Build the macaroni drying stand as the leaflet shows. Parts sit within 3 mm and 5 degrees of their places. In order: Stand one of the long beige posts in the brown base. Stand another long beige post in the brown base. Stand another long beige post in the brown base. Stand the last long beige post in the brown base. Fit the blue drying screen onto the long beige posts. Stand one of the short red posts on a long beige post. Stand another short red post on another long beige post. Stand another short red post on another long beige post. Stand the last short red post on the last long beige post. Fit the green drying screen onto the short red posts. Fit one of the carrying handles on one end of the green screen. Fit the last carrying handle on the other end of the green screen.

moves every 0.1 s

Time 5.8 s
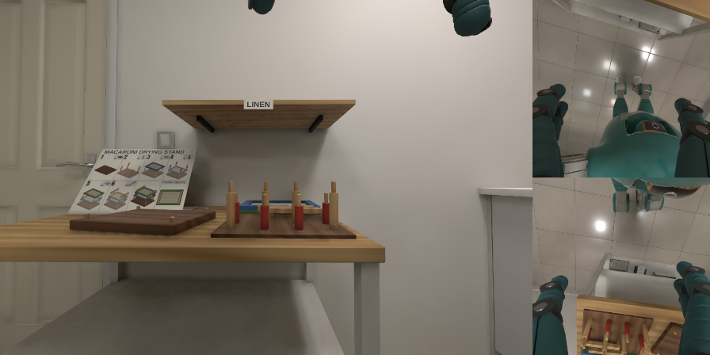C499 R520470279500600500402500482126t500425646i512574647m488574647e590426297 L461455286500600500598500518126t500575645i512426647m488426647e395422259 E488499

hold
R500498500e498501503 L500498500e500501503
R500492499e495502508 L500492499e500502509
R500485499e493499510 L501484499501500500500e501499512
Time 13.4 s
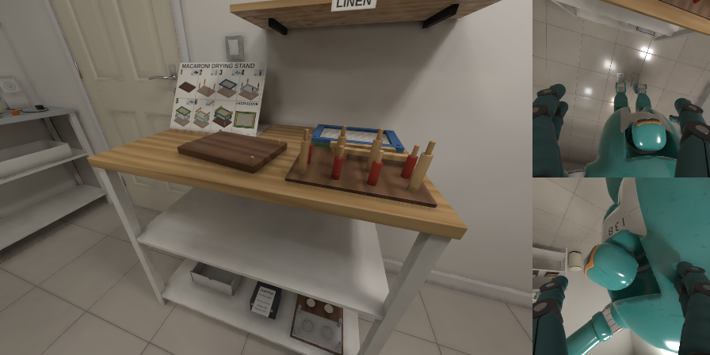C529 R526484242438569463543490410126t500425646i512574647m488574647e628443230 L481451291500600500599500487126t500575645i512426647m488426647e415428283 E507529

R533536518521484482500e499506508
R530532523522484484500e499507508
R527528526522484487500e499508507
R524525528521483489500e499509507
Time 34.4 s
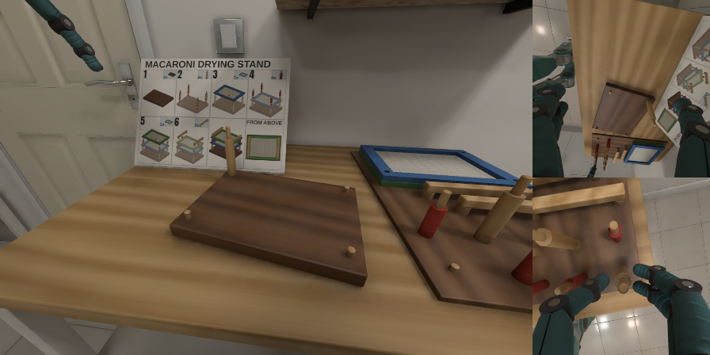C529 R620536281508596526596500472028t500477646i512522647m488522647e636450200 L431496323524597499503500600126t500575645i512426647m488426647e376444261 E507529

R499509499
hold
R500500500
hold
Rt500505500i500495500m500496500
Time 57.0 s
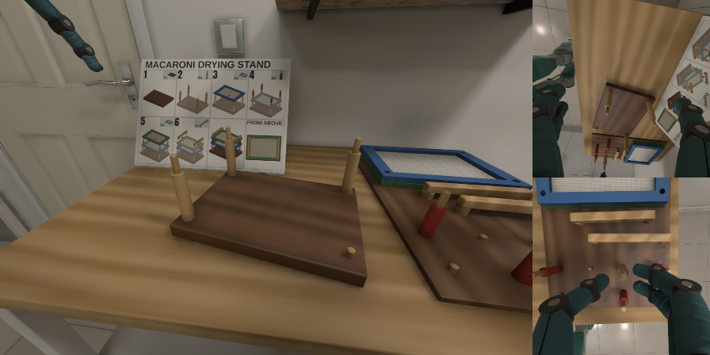C529 R603522299504596528599500487028t500477646i512522647m488522647e636463218 L431496323525597499503500600126t500575645i512426647m488426647e376444261 E507529

R499511500
R499522500
R499531500
R500534500e500511503
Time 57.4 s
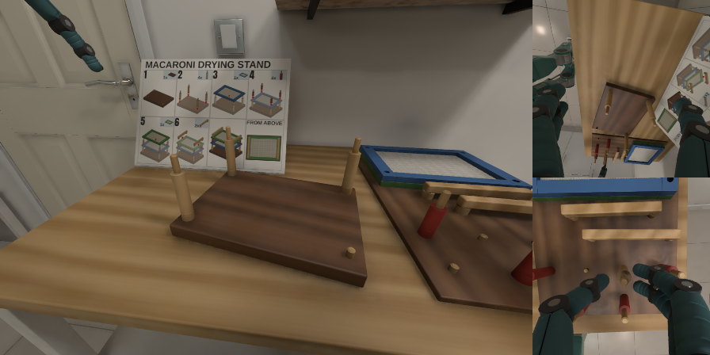C529 R603532299504596528599500487028t500477646i512522647m488522647e636467218 L431496323524597499503500600126t500575645i512426647m488426647e376444261 E507529

R500529500
R500520500
R500509500
hold
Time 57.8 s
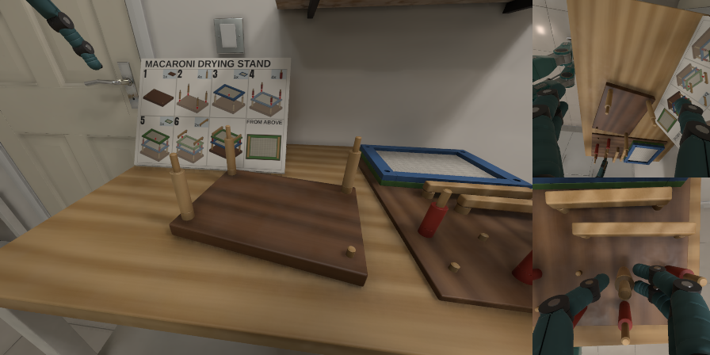C529 R603539299504596528599500487028t500477646i512522647m488522647e636470219 L431495323525597499503500600126t500575645i512426647m488426647e376444261 E507529

hold
Rt500505500i500495500m500496500
Rt500506500i500494500m500495500
Ri500494500m500495500
Rt500506500i500494500m500495500
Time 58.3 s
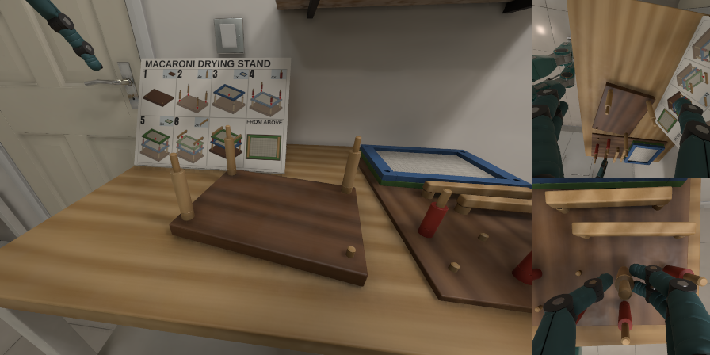C529 R603539299504596528599500487019t500482646i512517647m488518647e636470219 L431496323524597499503500600126t500575645i512426647m488426647e376444261 E507529

Rt500506500i500494500m500495500
Rt500506500i500494500m500495500
Rt500502499i500498499m500499499
Rt500505498i500495498m500497499
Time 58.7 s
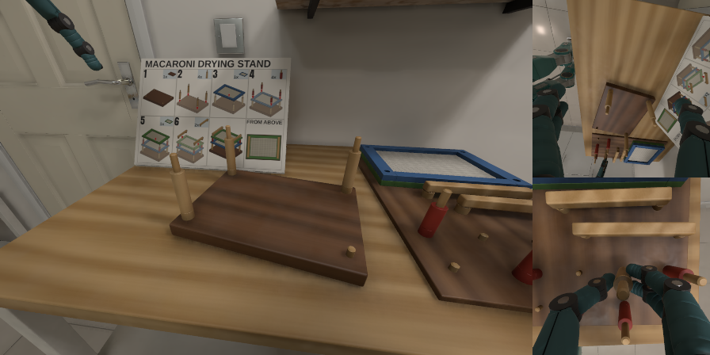C529 R603539299504596528599500487013t500485647i512514648m488515647e636470219 L431496323525597499503500600126t500575645i512426647m488426647e376444261 E507529

R500500500t500505497m500496498
R500494500t500506498i500495498m500495499
R498488500
R493489500
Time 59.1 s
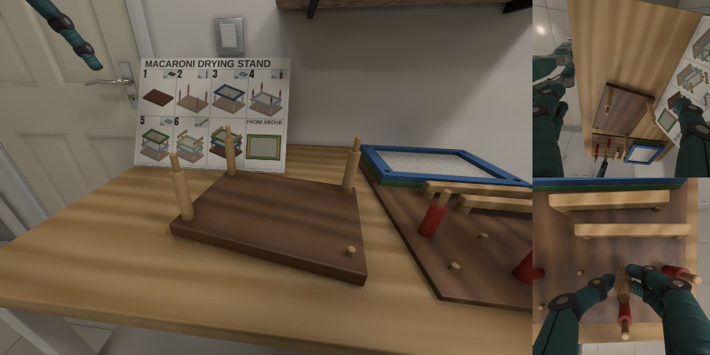C529 R603536299504596528599500487012t500486646i512513647m488515647e636469219 L431496323524597499503500600126t500575645i512426647m488426647e376444261 E507529

R487493499
R480495497499499500500
R475495496499498500500
R465494495500498500500
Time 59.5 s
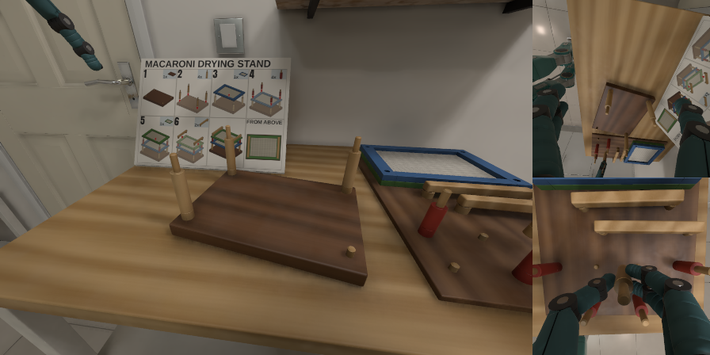C529 R595534298503596527599500488012t500486646i512513647m488515647e635469222 L431496323524597499503500600126t500575645i512426647m488426647e376444261 E507529

R456494494500497500500
R451493494499497500500
R451493493499497501500
R451493493499497501500
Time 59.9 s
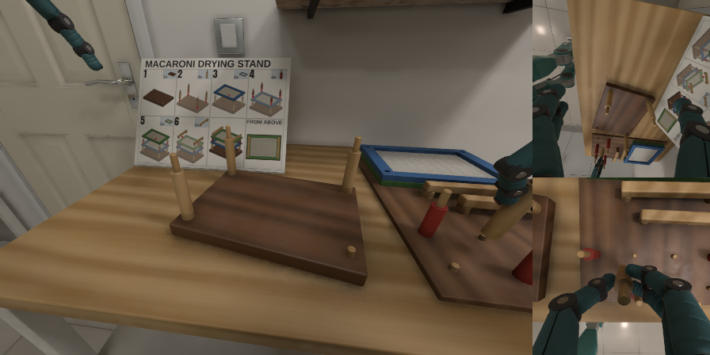C529 R574531296502596527600500492012t500486646i512513647m488515647e631475233 L431496323524597499503500600126t500575645i512426647m488426647e376444261 E507529

R451493493499497500500
R450493493500497500500
R450493493500497500500
R450494492499497500500e468506537
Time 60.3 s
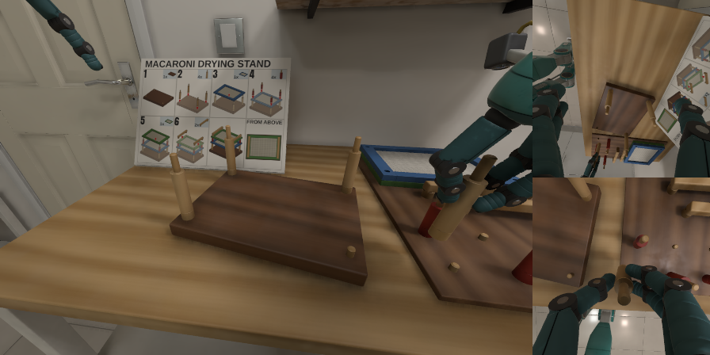C529 R555528293501596526600500496012t500486646i512513647m488515647e620480249 L431496323524597499503500600126t500575645i512426647m488426647e376444261 E507529

R451495493499498501500
R455496493499498501500
R460499494499498500500
R470501496500498500500
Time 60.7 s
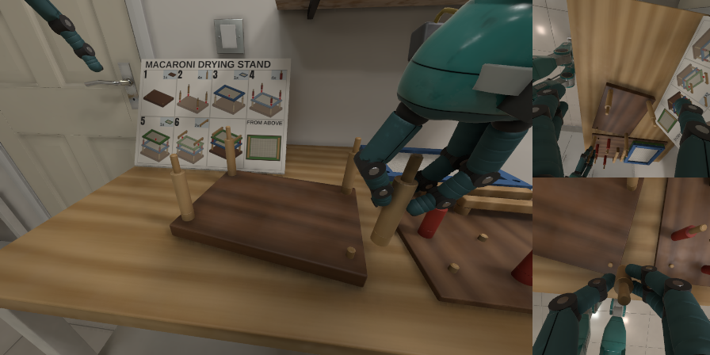C529 R533527290500597525600500500012t500486646i512513647m488515647e605483263 L431496323524597499503500600126t500575645i512426647m488426647e376444261 E507529

R481504497
R492504499
hold
hold
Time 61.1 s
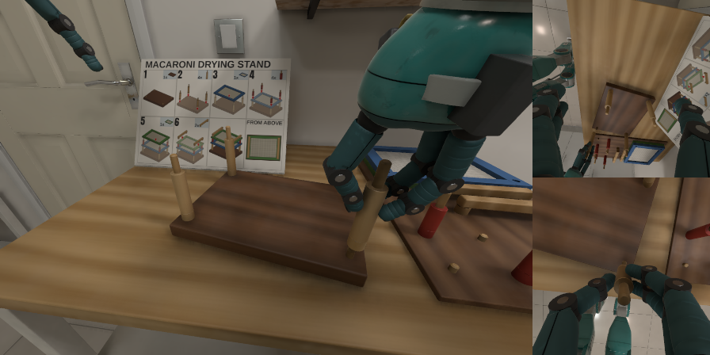C529 R528528290500597525600500501012t500486646i512513647m488515647e600484266 L431496323524597499503500600126t500575645i512426647m488426647e376444261 E507529

hold
R500502503498499500500
R501505506497499500500
R501507507497500499500
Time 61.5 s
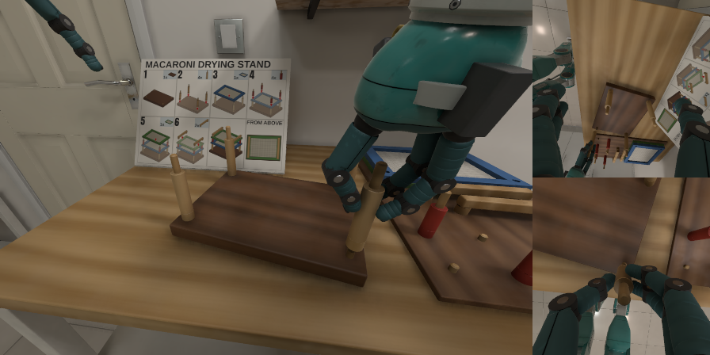C529 R528529291500597522600500502012t500486646i512513647m488515647e601484266 L431496323524597499503500600126t500575645i512426647m488426647e376444261 E507529

R501506506497500499500
R500505504
R500506502
R500507500
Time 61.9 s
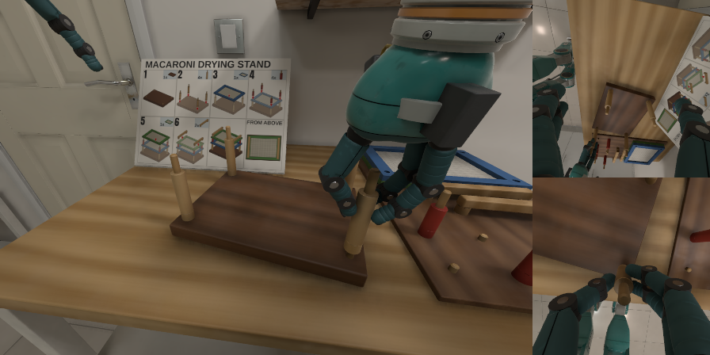C529 R528532293500598520600499502012t500486646i512513647m488515647e600485266 L431496323524597499503500600126t500575645i512426647m488426647e376444261 E507529

R500508500
R500509500
R501509500i500496499m500495498
R500506500
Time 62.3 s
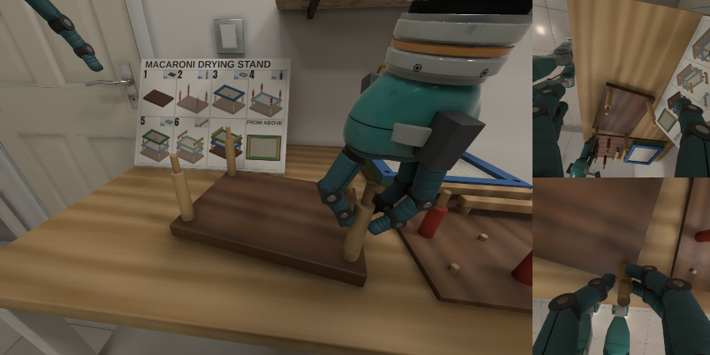C529 R528536293500598520600499502011t500486646i512513647m488515647e600488265 L431496323524597499503500600126t500575645i512426647m488426647e376444261 E507529

R500502500
hold
hold
Rt500502499i500500501m500498499
Rt500490503i500515504m500513504
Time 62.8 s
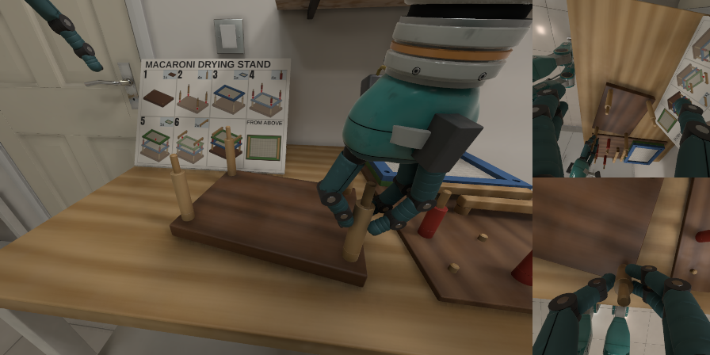C529 R528536293500598520600499502012t500485646i512514648m488515647e600488265 L431496323524597499503500600126t500575645i512426647m488426647e376444261 E507529

Rt500471506i500534505m500532505
Rt500449502i500546502m500545502
Rt500454499i500539499m500539499
Rt500468495i500526496m500527496
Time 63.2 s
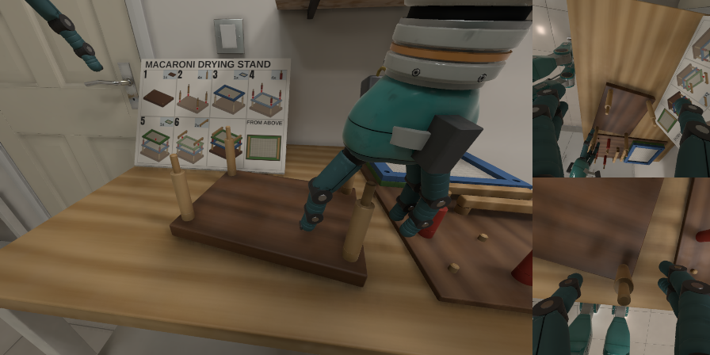C529 R528536293500598520600499502105t500437650i512559651m488559651e600488265 L431496323524597499503500600126t500575645i512426647m488426647e376444261 E507529

Rt500484495i500519494m500519495
Rt500491497
Rt500494498i500508497m500507498
hold
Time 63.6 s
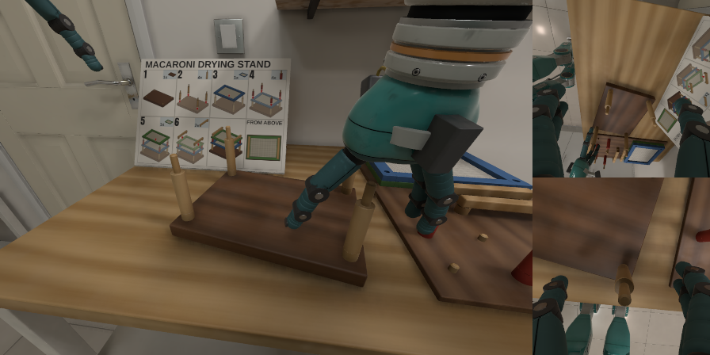C529 R528536293500598520600499502126t500424646i512573647m488573647e600488265 L431496323525597499503500600126t500575645i512426647m488426647e376444261 E507529

hold
Rt500501500
hold
hold
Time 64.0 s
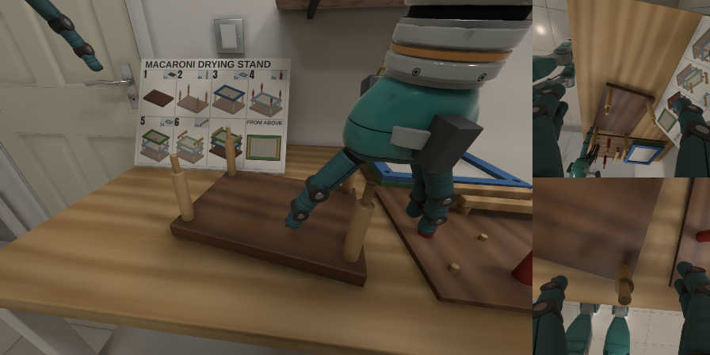C529 R528536293500598520600499502126t500425646i512574646m488574647e600488265 L431496323525597499503500600126t500575645i512426647m488426647e376444261 E507529

R500490500
R501478500
R505467498
R510460495e509464501
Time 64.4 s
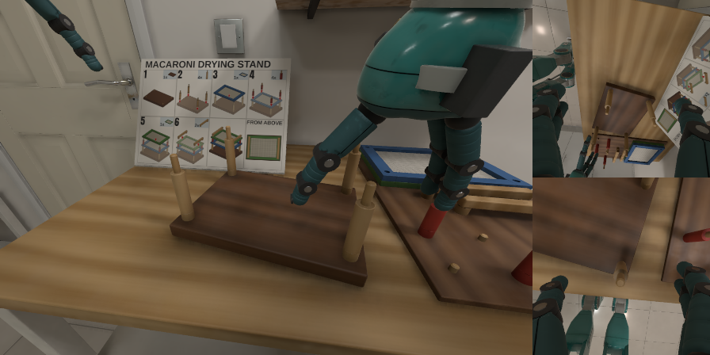C529 R530525292500598521600499502126t500425646i512574646m488574647e601483266 L431496323525597499503500600126t500575645i512426647m488426647e376444261 E507529

R513459494e513460498
R514464494
R511473495
R507482497
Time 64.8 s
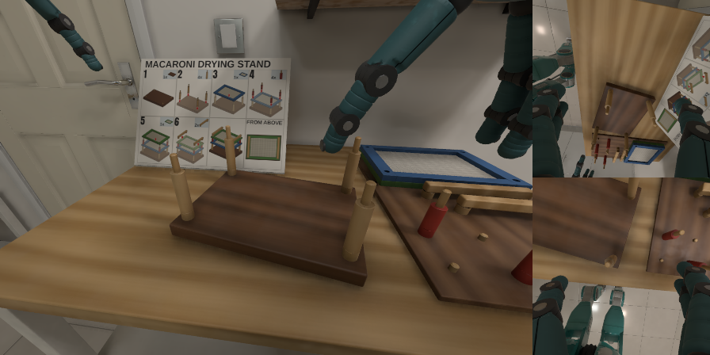C529 R535511289500598521600499502126t500425646i512574646m488574647e606469264 L431496323525597499503500600126t500575645i512426647m488426647e376444261 E507529

R503491498
hold
hold
hold
B500498505
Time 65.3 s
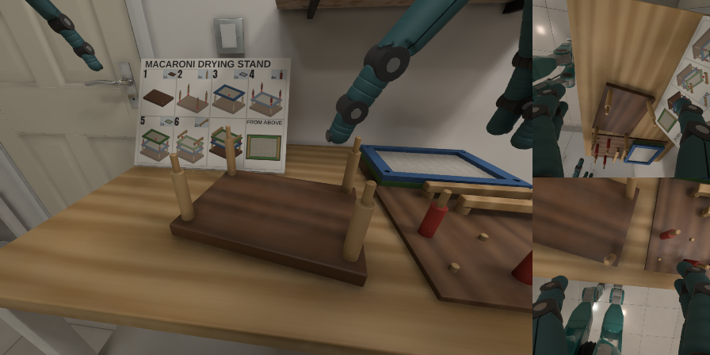C529 R535509289500598521600499502126t500425646i512574646m488574647e607468264 L431496323524597499503500600126t500575645i512426647m488426647e376444261 E507529

B499493519
B499486537
B499481549
B499480552
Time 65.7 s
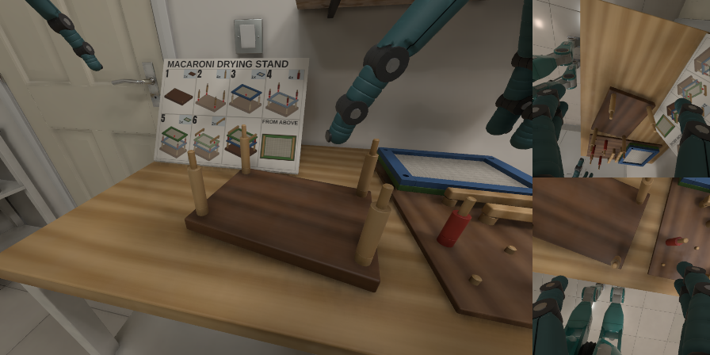C529 R535509289500598521600499502126t500425646i512574646m488574647e607468264 L431496323525597499503500600126t500575645i512426647m488426647e376444261 E507529

B499483544
B499489528
hold
hold
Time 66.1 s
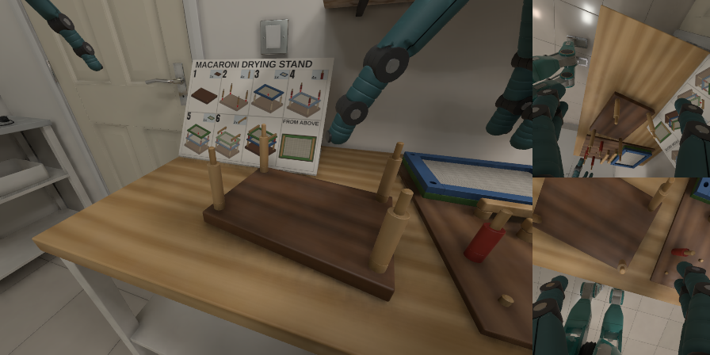C529 R535509289500598520600499502126t500425646i512574646m488574647e606468264 L431496323524597499503500600126t500575645i512426647m488426647e376444261 E507529

hold
hold
hold
R510501499500501500500t500502500i500497500m500498500
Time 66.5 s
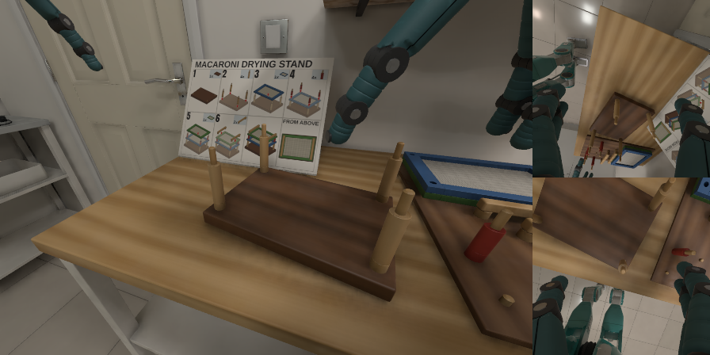C529 R535509289500598520600499502126t500425646i512574646m488574647e606468264 L431496323524597499503500600126t500575645i512426647m488426647e376444261 E507529

R519502499499503500500t500511500i500489500m500489500
R530503499498504501500t500512500i500488500m500488500
R540504499498506501500t500511500i500488500m500489500
R545505499498507501500t500508500i500489500m500490500
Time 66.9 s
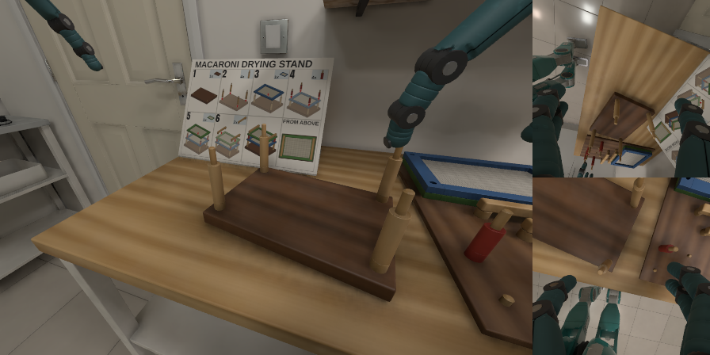C529 R548511288501598518600500495108t500437646i512561647m488562647e617468255 L431496323525597499503500600126t500575645i512426647m488426647e376444261 E507529

R546505498498506501500t500506500i500488500m500489500
R546505498498506501500t500505500i500488500m500489500
R545505498498507501500t500506499i500488498m500489499
R545505498497507501500t500507499i500488493m500489496
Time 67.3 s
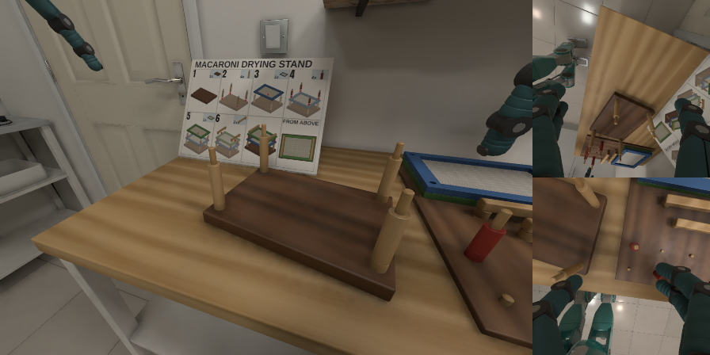C529 R568513287500599515599502485087t500444646i512547646m488549647e629466237 L431496323525597499503500600126t500575645i512426647m488426647e376444261 E507529

R546505499497506501500t500508500i500488488m500489492
R546505499498506501500t500508500i500488486m500487485
R546505498498507500500t500509496i500490490m500488487
R545505498498507500500t500509493i500496495m500491492
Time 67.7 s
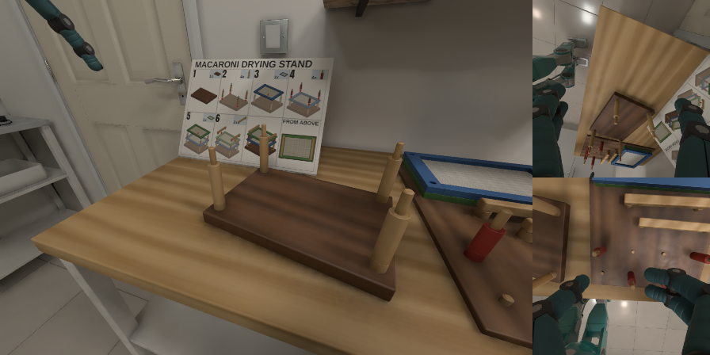C529 R588515286500599511597503476061t500454645i512531632m488533634e634461222 L431496323525597499503500600126t500575645i512426647m488426647e376444261 E507529

R544505498498506501500t500509489i500497498m500497497
R541505498498506501500t500512487m500498499
R535504498498505500500t500510492i500499500
R526503499499504500500t500503501i500497499m500497499
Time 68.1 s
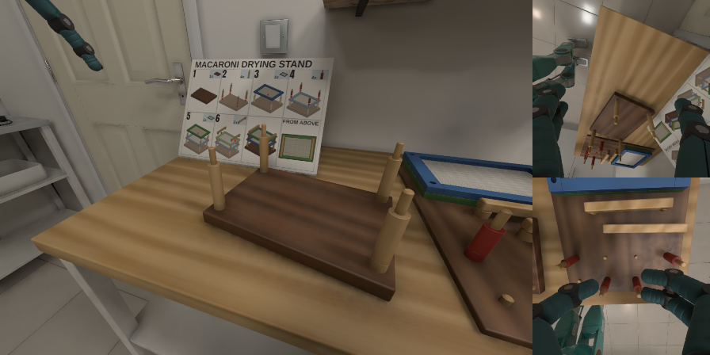C529 R606517285499600508594503467044t500468631i512529630m488529631e636457212 L431496323525597499503500600126t500575645i512426647m488426647e376444261 E507529

R518502499499503500500t500494505i500499500m500499500
R509501499t500499498
Rt500503495
Rt500505495
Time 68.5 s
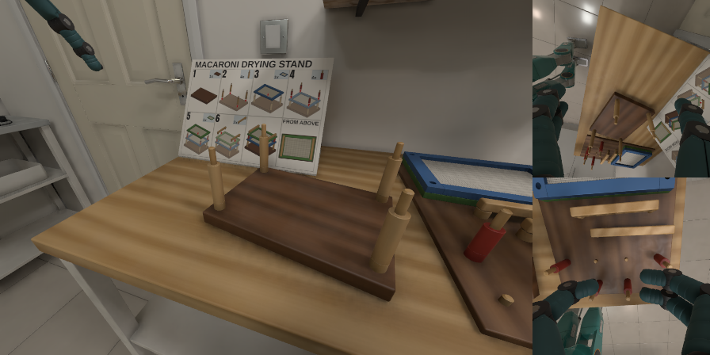C529 R610517285499600507593503465043t500467632i512528630m488528630e636456211 L431496323525597499503500600126t500575645i512426647m488426647e376444261 E507529

Rt500499499
R499501500t500502499i500498500m500498500 L500501500
R500508500499500500500i500500501m500501500e500502503 L500509501499500500500e498511504
R500518500498500500500m500501500e501508504 L500519501498500500500e496526509
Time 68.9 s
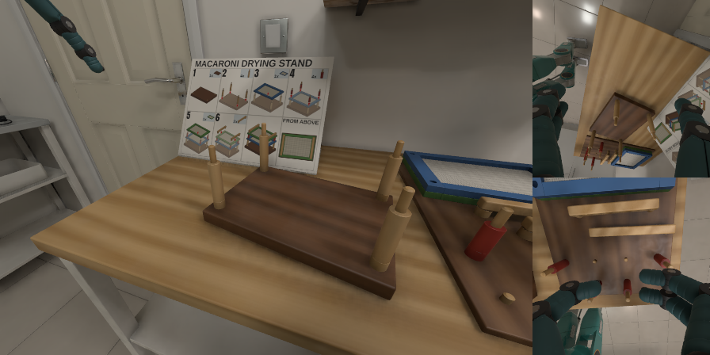C529 R610519285499600506593503464040t500470629i512527631m488527630e636455211 L431497323524597498503502600126t500575645i512426647m488426647e376444262 E507529

R500526500498500501500i500501500m500501500e502514505 L500528501497500500500e494534510
R500525501e502512502 L500525501e493533507
R500522499e500508501 L500522500e494530505
R501514500e498502499 L500514499e495526503
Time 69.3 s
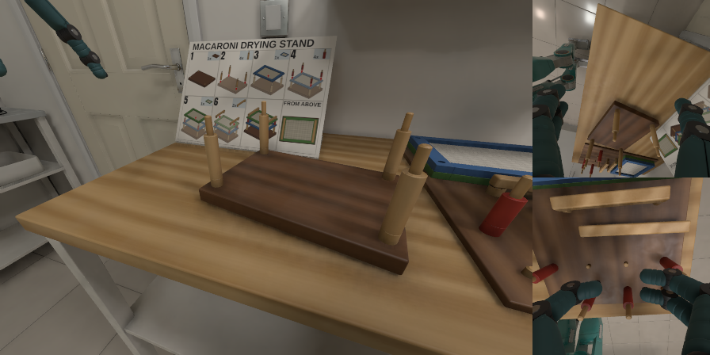C529 R611518285499600505593503464040t500471629i512528631m488528630e637449214 L431497324524597496503503600126t500575645i512426647m488426647e374447266 E507529

R500516500e496501500 L500515499501500500500e496527503
R500518500501500500500e494499500 L500518500e496529503
R500516501e493497500 L500517500501500500500e497528502
R500515500501500500500e492496500 L500515499e497526502
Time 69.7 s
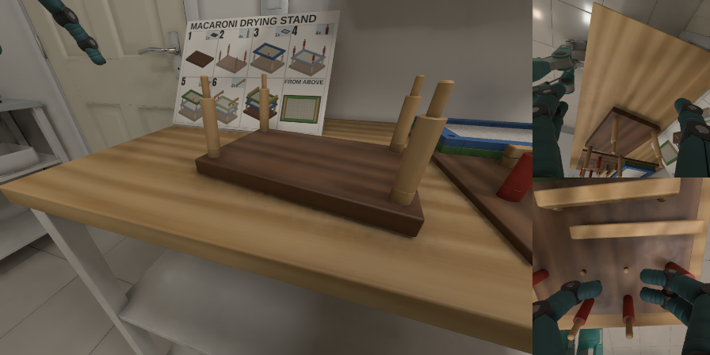C529 R610514287499600506593503464040t500471629i512528631m488528630e635437215 L431493326524597498503502600126t500575645i512426647m488426647e372447269 E507529

R500514500501500500500e491496500 L500513499501500500500e498524501
R501510501e489495499 L500510499e498524502
R500504500501500500500e490494498 L500504500501500500500e499519502
Re494495498 L500499500e500509501
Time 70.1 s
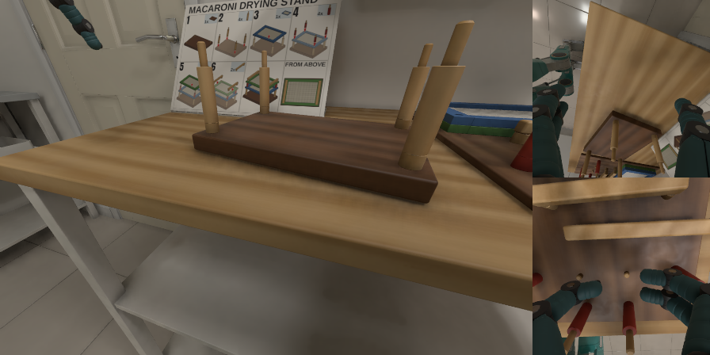C529 R611509288499600508593503464040t500471629i512528631m488528630e631427216 L431488326524597499503500600126t500575645i512426647m488426647e371449271 E507529

hold
hold
hold
R510501508
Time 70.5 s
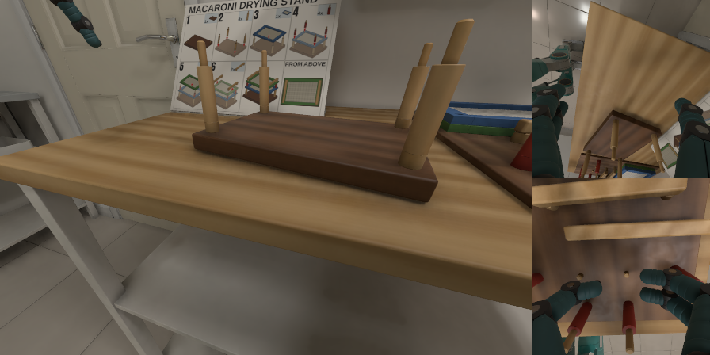C529 R611509288499600508593503464040t500471629i512528631m488528630e630427216 L431488326524597499503500600126t500575645i512426647m488426647e371449271 E507529

R520500517
R530501525500500500500
R538500532
R541500534
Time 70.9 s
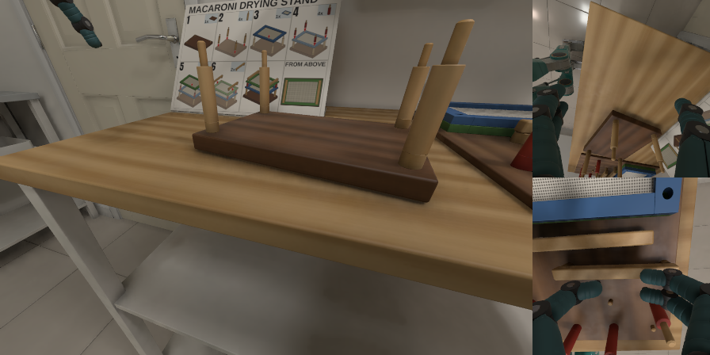C529 R623508299499600508594504465040t500471629i512528631m488528630e636441221 L431488326524597499503500600126t500575645i512426647m488426647e371449271 E507529

R541500535
R540501536 L500500500
R537503538
R532505538
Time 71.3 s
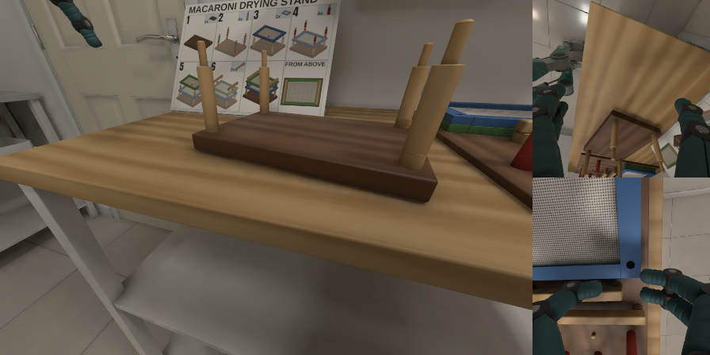C529 R643509316498600508593505465040t500471629i512528631m488528630e637463236 L432488326524597499503500600126t500575645i512426647m488426647e371449271 E507529

R527505536499500499500
R518505530
R509504522
R505502511
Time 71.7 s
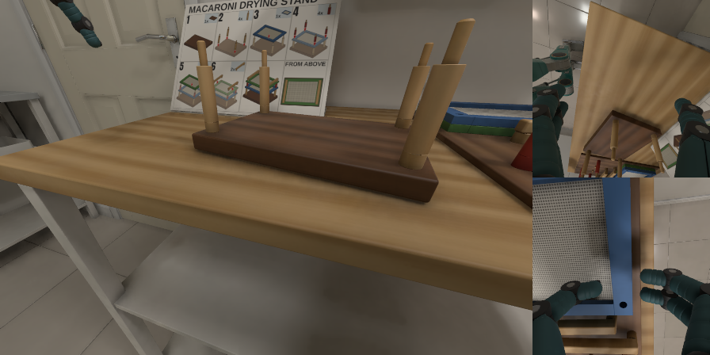C529 R650511327498600507593504465040t500471629i512528631m488528630e631468252 L432488326524597499503500600126t500575645i512426647m488426647e371449271 E507529

hold
hold
hold
R499506502501500499500
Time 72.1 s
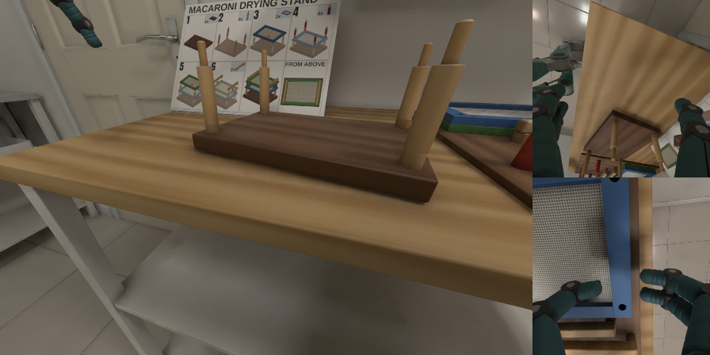C529 R650511328499600508593504464040t500471629i512528631m488528630e631468253 L432488326524597499503500600126t500575645i512426647m488426647e371449271 E507529

R499512503
R499514502501500499500
R500512501
R500506500
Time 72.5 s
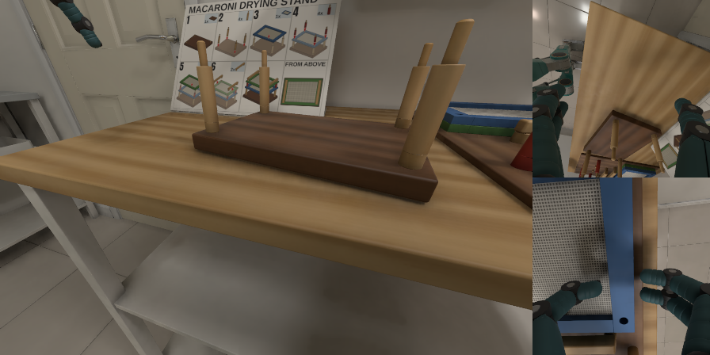C529 R650516329500600509593503465040t500471629i512528631m488528630e631470252 L432488326524597499503500600126t500575645i512426647m488426647e371449271 E507529

hold
R500500500
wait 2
R500502500
R500503500
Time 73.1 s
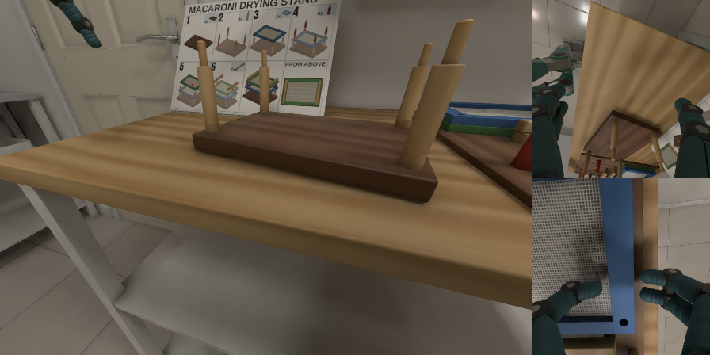C529 R650517329500600509593503465040t500471629i512528631m488528630e631470252 L432488326524597499503500600126t500575645i512426647m488426647e371449271 E507529

R500503500
R500503500
R500504500
R500503500
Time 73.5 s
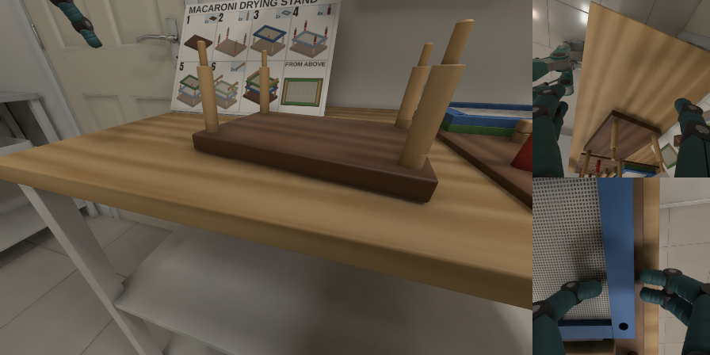C529 R650518329500600509593503465040t500471629i512528631m488528630e631471252 L432488326524597499503500600126t500575645i512426647m488426647e371449271 E507529

R500503500
R500503500
R500504500
R500500500t500500501
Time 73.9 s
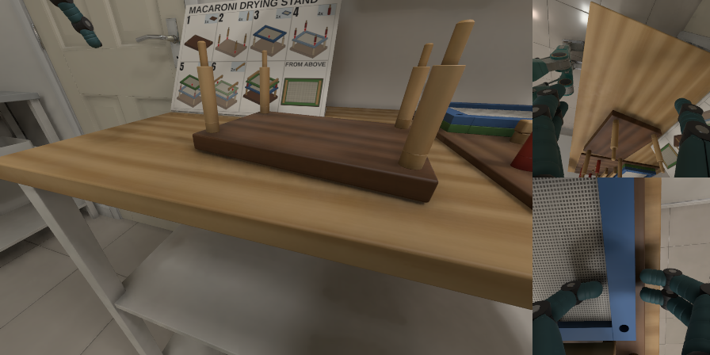C529 R650519329500600509593503465040t500471628i512528631m488528630e631471252 L432488326524597499503500600126t500575645i512426647m488426647e372449271 E507529

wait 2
Rt500500501
hold
Rt500499501
Rt500504500i500495500m500495500
hold
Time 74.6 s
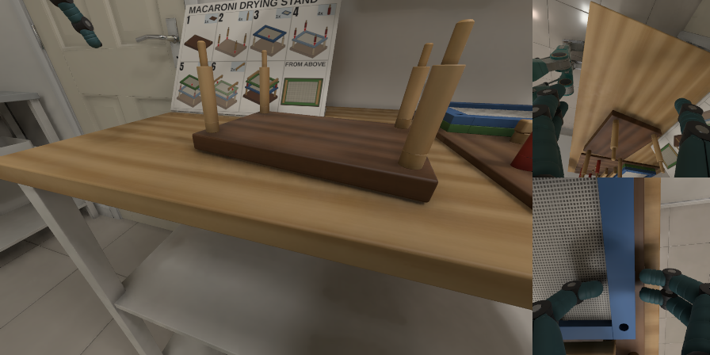C529 R650518329500600509593503465036t500473629i512526630m488526630e631471252 L432488326524597499503500600126t500575645i512426647m488426647e371449271 E507529

Rt500504500i500495500m500495500
Rt500503500i500495500m500495500
Ri500495500m500495500
Rt500502500i500495500m500495500
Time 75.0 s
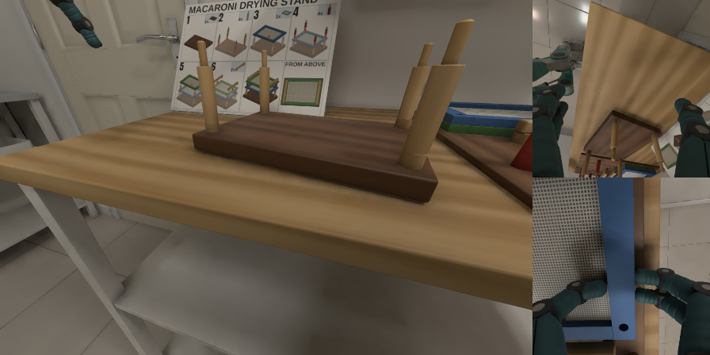C529 R650518329500600509593503465028t500476629i512521631m488521631e631471252 L432488326524597499503500600126t500575645i512426647m488426647e371449271 E507529

Rt500503500i500501500m500501500
Rt500503501m500501500
Rt500501500i500497499m500497499
Rt500506497i500491497m500491497
Rt500511494i500487494m500486494
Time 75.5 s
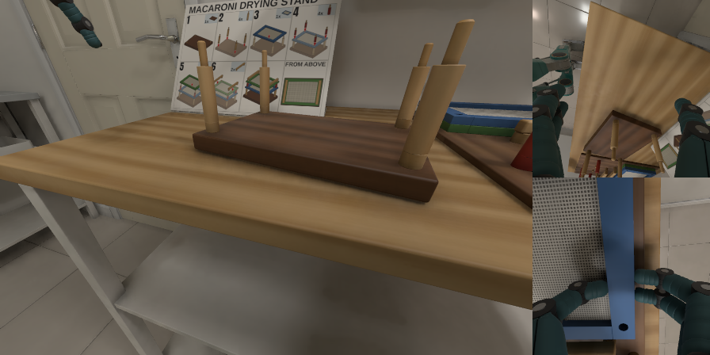C529 R650518329500600509593503465025t500478629i512520631m488520631e631471252 L432488326524597499503500600126t500575645i512426647m488426647e371449271 E507529

Rt500512493i500488494
Rt500514493i500488495m500487494
hold
R500496500
R500490500
